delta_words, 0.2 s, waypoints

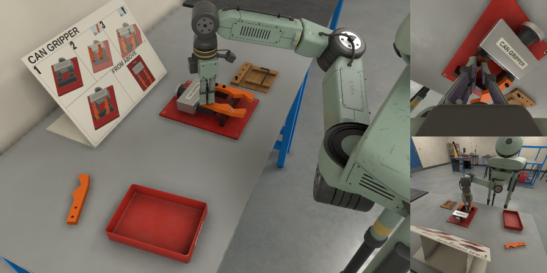R -8 630 794, 0 100 0, -24 0 97, 9. Base. Camera 712, -1 71 70, 100 2 0

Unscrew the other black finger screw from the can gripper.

R left 1 away 3 tipaway 1 ccw 30 close 2 B500500500
